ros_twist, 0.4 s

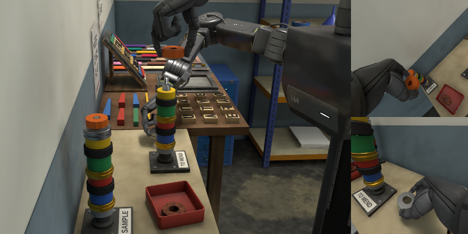R 470 -197 891, 0 59 -81, 100 0 0, 27, tips 12 12 105, 12 64 105, 6 37 58, -8 34 52, -18 34 47. L 550 118 1194, 0 0 -100, -93 36 0, 20, tips 13 -17 104, 12 -61 105, 5 -37 53, -8 -36 47, -18 -35 42. Base. Camera 782 724 1346, -34 -86 -39, -93 36 3

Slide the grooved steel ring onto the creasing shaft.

right_twist: {linear: {x: 0.002, y: 0.005, z: 0.226}, angular: {x: 0.00, y: 0.00, z: 0.00}}
right_gripper: {position: 0.011}
right_thumb: {thumb_x: 0.000, thumb_y: 0.000, thumb_z: 0.000}
right_index: {index_x: 0.000, index_y: 0.000, index_z: 0.000}
right_middle: {middle_x: 0.000, middle_y: 0.000, middle_z: -0.008}
right_ring: {ring_x: 0.000, ring_y: 0.000, ring_z: -0.006}
right_little: {little_x: -0.001, little_y: -0.001, little_z: -0.005}
left_twist: {linear: {x: 0.000, y: 0.000, z: 0.000}, angular: {x: 0.00, y: 0.00, z: 0.00}}
left_gripper: {position: 0.005}
left_thumb: {thumb_x: 0.000, thumb_y: 0.000, thumb_z: 0.000}
left_index: {index_x: 0.000, index_y: 0.000, index_z: 0.000}
left_middle: {middle_x: 0.000, middle_y: 0.000, middle_z: 0.000}
left_ring: {ring_x: 0.000, ring_y: 0.000, ring_z: 0.000}
left_little: {little_x: 0.000, little_y: 0.000, little_z: 0.000}
cmd_vel: {linear: {x: 0.000, y: 0.000}, angular: {z: 0.000}}
